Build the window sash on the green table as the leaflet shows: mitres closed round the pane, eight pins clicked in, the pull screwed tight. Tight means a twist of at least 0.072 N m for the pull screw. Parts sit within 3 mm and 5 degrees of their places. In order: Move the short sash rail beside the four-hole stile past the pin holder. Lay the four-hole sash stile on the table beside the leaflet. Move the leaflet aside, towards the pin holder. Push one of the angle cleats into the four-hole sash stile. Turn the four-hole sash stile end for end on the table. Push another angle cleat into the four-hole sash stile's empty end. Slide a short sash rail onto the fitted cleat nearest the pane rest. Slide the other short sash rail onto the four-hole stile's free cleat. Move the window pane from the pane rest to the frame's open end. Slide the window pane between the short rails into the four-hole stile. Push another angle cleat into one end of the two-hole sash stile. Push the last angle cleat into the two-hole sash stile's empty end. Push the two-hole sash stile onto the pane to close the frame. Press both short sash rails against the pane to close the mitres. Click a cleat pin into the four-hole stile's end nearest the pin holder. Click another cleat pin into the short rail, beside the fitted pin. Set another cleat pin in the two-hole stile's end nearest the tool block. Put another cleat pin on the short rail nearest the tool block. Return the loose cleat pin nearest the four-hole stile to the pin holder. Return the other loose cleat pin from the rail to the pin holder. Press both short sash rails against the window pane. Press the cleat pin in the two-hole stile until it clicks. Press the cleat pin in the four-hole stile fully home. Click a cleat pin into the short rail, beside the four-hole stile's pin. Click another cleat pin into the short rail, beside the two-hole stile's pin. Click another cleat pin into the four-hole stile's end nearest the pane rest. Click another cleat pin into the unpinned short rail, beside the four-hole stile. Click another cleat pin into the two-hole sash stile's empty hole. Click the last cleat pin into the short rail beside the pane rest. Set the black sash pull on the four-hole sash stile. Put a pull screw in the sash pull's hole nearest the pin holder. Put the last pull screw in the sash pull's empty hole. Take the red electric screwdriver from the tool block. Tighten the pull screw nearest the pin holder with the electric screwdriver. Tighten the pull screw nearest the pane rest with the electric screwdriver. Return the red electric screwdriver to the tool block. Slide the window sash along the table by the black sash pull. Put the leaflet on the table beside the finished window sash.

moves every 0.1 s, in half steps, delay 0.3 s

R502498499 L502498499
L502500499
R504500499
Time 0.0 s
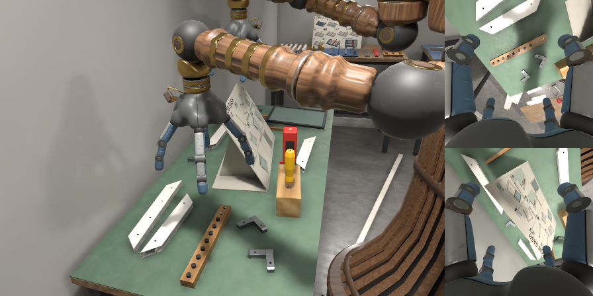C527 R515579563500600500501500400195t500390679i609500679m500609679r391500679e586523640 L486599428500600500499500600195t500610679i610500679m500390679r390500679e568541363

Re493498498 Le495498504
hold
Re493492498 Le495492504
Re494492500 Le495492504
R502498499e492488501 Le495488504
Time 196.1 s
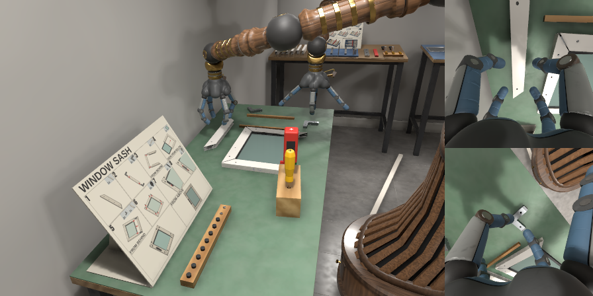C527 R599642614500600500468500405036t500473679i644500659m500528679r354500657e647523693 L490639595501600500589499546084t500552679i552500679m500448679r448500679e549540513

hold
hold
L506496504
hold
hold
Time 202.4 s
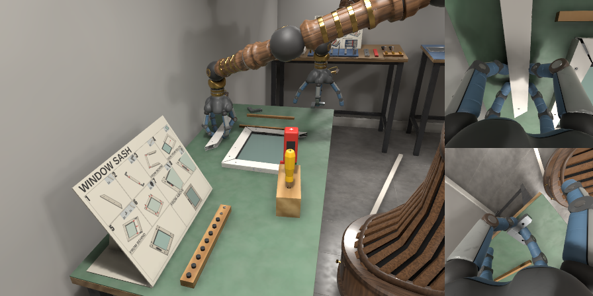C527 R617653663500600500468500405013t500483677i616500677m500515678r384500677e684520714 L491658597499600500590501544049t500535678i535497677m503467677r464503677e552549519

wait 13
L504494499
L504476499
L507454497
L532446498
L565450500e489478461
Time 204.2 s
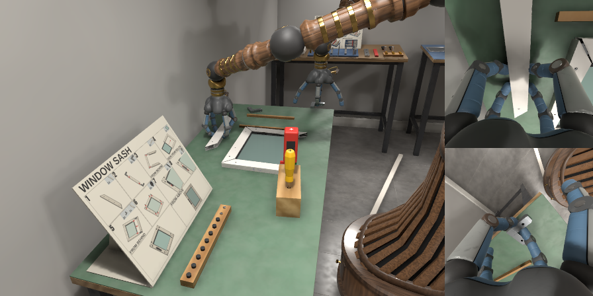C527 R617653663500600500468500405012t500483677i616500677m499515678r384500677e684520714 L491658597499600500590501544049t500535678i535497677m503467677r464503677e552549519

Rm501481489 L598470503e493486455
L619490503e498496458
L628502503e502506467
L628502503e504510477
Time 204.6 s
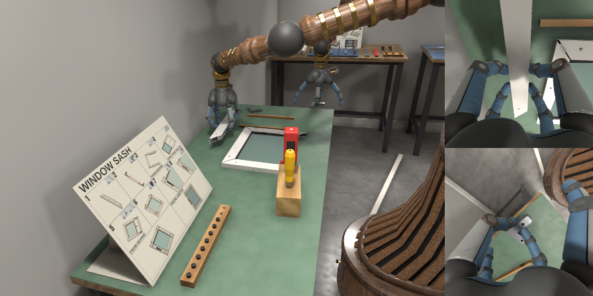C527 R617653663500600500468500405012t500483677i616500677m499515678r384500677e684520714 L498648597499600500590501544049t500535678i535497677m503467677r464503677e550544510

L630502503e504512483
L630502503e504514494
L630502503e504516500
L620500504e504514505
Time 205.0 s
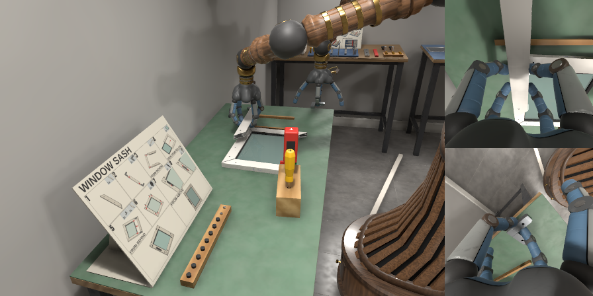C527 R617653663500600500468500405013t500483677i616500677m500516678r384500677e684520714 L525647598498600500590501544049t500535678i535497677m503467677r464503677e549543500

L574500503
L525500499
hold
L499498498501500497500
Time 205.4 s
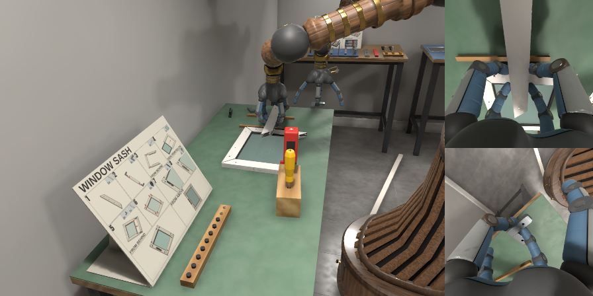C527 R617653663500600500468500405013t500483677i616500677m500516678r384500677e683520714 L552647598498600500590501544049t500535678i535497677m503467677r464503677e550546498

hold
hold
L501498497
hold
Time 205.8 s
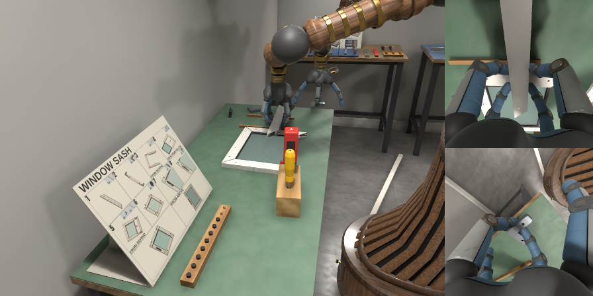C527 R617653663500600500468500405013t500483677i616500677m500516678r384500677e683520714 L555647599499600500590500544049t500535678i535497677m503467677r464503677e550546498

R501498497 L501500497
hold
L501498497
hold
L532498498
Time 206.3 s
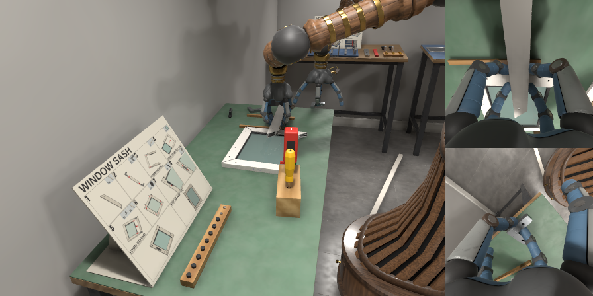C527 R617653663500600500468500405013t500483677i616500677m500516678r384500677e683520714 L555648598500600501590500544049t500535678i535497677m503467677r464503677e550547498

L582498502e503512514
L620500505500500500500e505518524
L630500503e507524529
L628500503e509530535
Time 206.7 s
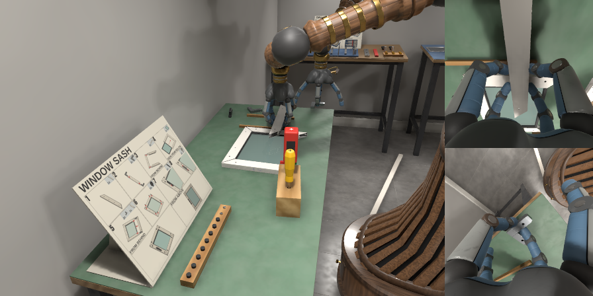C527 R617653663500600500468500405013t500483677i616500677m500516678r384500677e683520714 L560648598500600501590500544049t500535678i535497677m503467677r464503677e551547498

L626502504e512532541
L601514501e515534537
L565540500e517538526
L532550498497500499500e517534521
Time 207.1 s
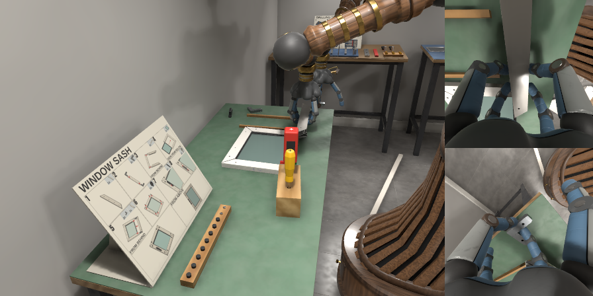C527 R617653663500600500468500405013t500483677i616500677m500516678r384500677e683520714 L589648600499600501590500544049t500535678i535497677m503467677r464503677e552552503

L512540497494500500500e511520523
L501522497494500502500
L502508499
hold
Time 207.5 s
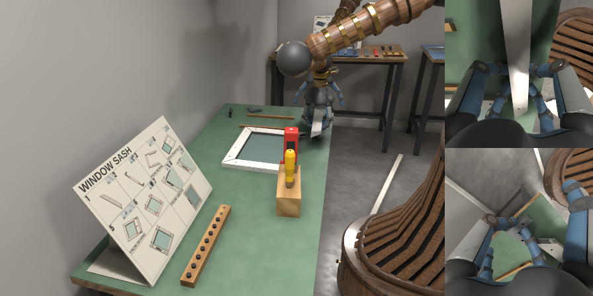C527 R617653663500600500468500405013t500483677i616500677m500516678r384500677e683520714 L601656600499600499590501544049t500535678i535497677m503467677r464503677e556560510

hold
hold
hold
R515508490499498503500
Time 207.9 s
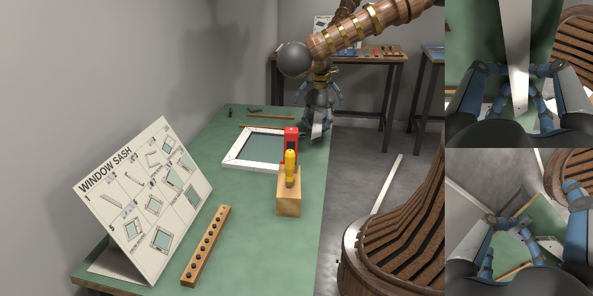C527 R617653663500600500468500405013t500483677i616500677m500516678r384500677e683520714 L601658600499600498590502544049t500535677i534496677m502467677r464503677e556561512

R528518483500496504500t500512493m500480488e512512504
R531520479500496504500
R523514476500496504500
R510508477
R500502478
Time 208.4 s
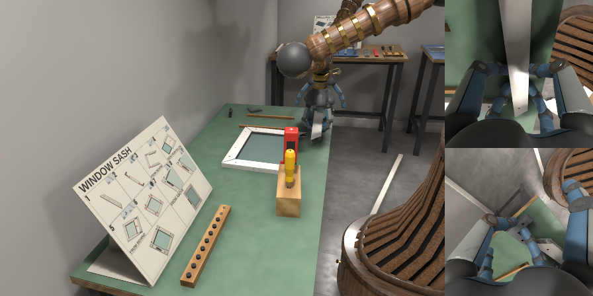C527 R620655661499600500469500405013t500483677i616500677m500516678r384500677e685521714 L601658600499600498590502544049t500535677i534496677m502467677r464503677e556561512

R495498483
R496498484
R496498484
R496498484
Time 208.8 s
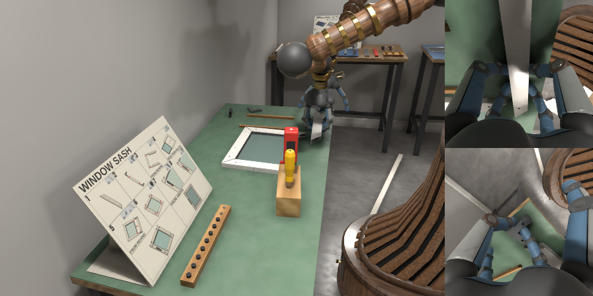C527 R623657656497600500471499404013t500483677i616500677m500516678r384500677e685524714 L601658600499600497590502544049t500535677i534496677m502467677r464503677e556561512

R496498484
R496498484
R496498480
R495498476
